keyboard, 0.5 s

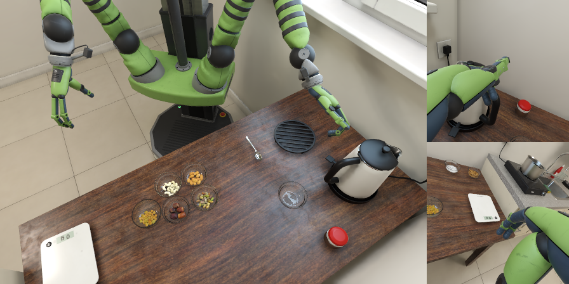R -478 611 564, 0 100 0, -27 0 -96, 118, tips 15 -28 141, 23 110 144, 6 110 144. L 303 657 470, -23 73 -64, -92 4 39, 0, tips 73 -112 91, 22 -80 122, 4 -84 130. Camera 915, -3 83 56, 100 4 0

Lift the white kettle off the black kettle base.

R> a32 w21 L> d20 f33 s14 k8 q27 j7
